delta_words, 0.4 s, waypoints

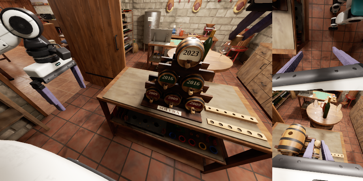R 381 73 386, 25 71 66, 94 0 -35, 27. L -280 286 285, 0 100 1, -17 1 -98, 128. Base. Head 20 42. Camera 555, 0 67 74, 100 0 0

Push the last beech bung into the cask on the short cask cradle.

R left 87 up 27 away 66 tipaway 0 close 27 L right 0 tipaway 0 B501500500 E498500
